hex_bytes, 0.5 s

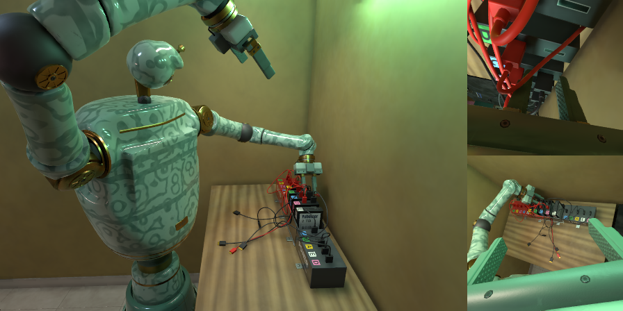R 47 8 633, 53 69 49, 44 27 -86, 110. L 311 529 992, -1 83 -56, 100 2 2, 31. Base. Camera 700, -1 34 94, 100 2 0

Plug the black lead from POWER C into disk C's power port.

80080080080080080000073A7C44D384383E7D5B64800800800
